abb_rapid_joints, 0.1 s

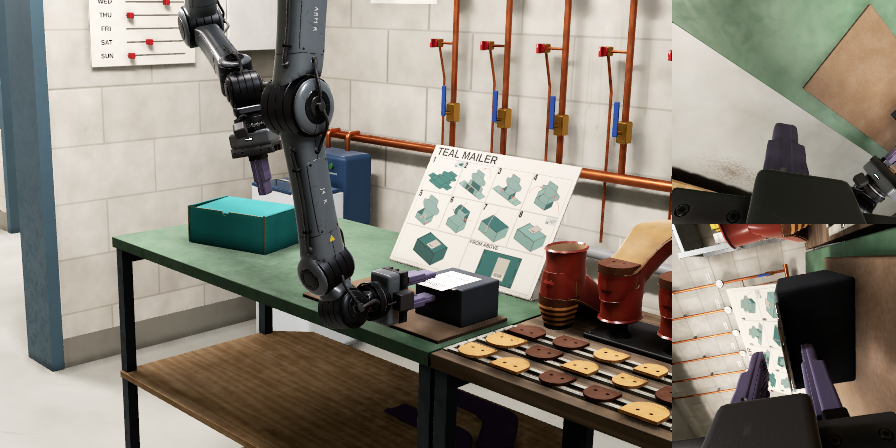R joints -13 7 -16 31 13 73 105, 278 -246 884, 97 23 0, 0 0 -100, 33. L joints 22 50 -104 128 -4 -68 145, 114 115 1021, 14 -15 -98, 63 -75 21, 0. Torso joints 729. Base. Camera -709 -1694 1405, 47 85 -23, 88 -48 1
T_ROB_R: MoveAbsJ [-12.9,7.1,-15.8,31.1,12.8,72.5,105.4], vmax, fine, tool0;
T_ROB_R: g_MoveTo 33.4;
T_ROB_L: MoveAbsJ [22.4,50.0,-104.5,128.1,-4.5,-67.8,144.6], vmax, fine, tool0;
T_ROB_L: g_MoveTo 0.0;
Set_torso [729.2];
Set_base [0.0,0.0,0.0];

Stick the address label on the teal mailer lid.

T_ROB_R: MoveAbsJ [-12.2,7.0,-15.8,30.6,12.5,72.3,105.2], vmax, fine, tool0;
T_ROB_L: MoveAbsJ [22.4,50.0,-104.6,128.1,-4.3,-67.8,144.5], vmax, fine, tool0;
T_ROB_L: g_MoveTo 0.2;
Set_base [-0.2,0.2,0.0];
